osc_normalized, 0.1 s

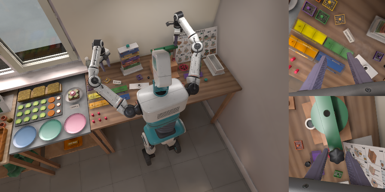R 558 -368 331, 0 0 -100, 88 -47 0, 46. L 538 293 308, 0 0 -100, 56 -83 0, 53. Base. Camera -533 294 1391, 52 -15 -84, -36 -93 -5

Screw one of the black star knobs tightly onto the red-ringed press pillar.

[0.000, 0.000, 0.000, 0.000, -0.002, 0.332, 0.29, 0.000, 0.000, 0.000, 0.000, 0.000, 0.000, 0.18, 0.000, 0.000, 0.000]
